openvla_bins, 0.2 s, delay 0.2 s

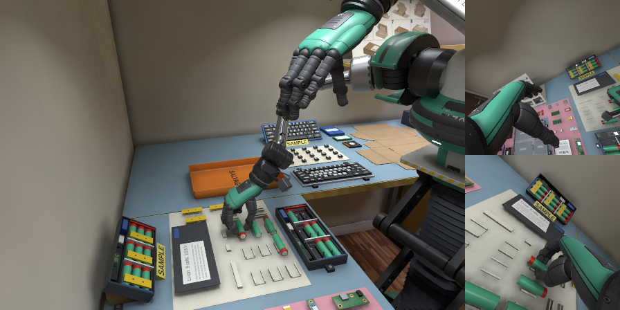R 22 196 799, 3 91 42, -98 12 -18, 14, tips 15 32 124, 24 62 126, 6 62 125, -10 40 64, -21 39 58. L 130 -80 467, 3 91 41, 90 -20 39, 96, tips 15 12 123, 21 -106 124, 4 -106 125, -13 -107 122, -28 -104 102. Base. Camera 531, -3 -91 -41

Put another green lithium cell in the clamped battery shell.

138 123 121 125 89 111 1 128 130 127 128 128 128 128 128 128 128 128 127 128 128 127 128 128 128 128 128 128 255 128 128 128 128 128 128 128 128 128 128 128 128 128 128 128 128 128 128
